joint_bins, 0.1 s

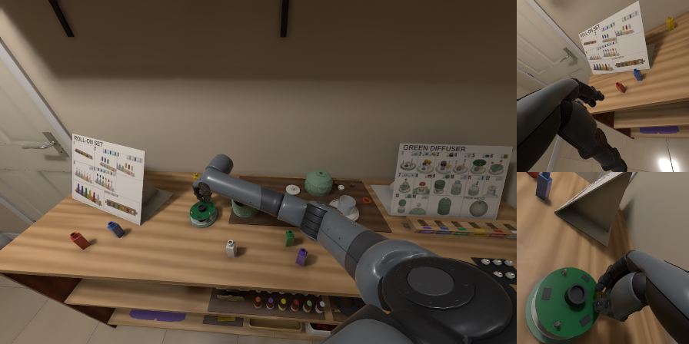R joints 47 27 -43 78 44 -61 12, 689 -54 61, -2 0 -100, 83 56 -1, 9, tips 16 34 123, 25 61 125, 6 59 125, -13 41 58. L joints -6 57 37 135 67 -99 20, 427 428 292, -1 1 -100, -100 0 1, 96, tips 17 13 122, 29 -106 123, 6 -107 125, -18 -107 121. Torso joints 704. Base. Head -25 38. Camera 128 -37 611, 71 -33 -62, -43 -90 0

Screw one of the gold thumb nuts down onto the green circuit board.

127 118 126 125 97 110 174 0 128 128 128 128 128 128 128 128 128 128 128 128 128 128 128 128 128 128 128 255 128 128 128 128 128 128 128 128 128 128 128 128 128 128 128 128 128 128
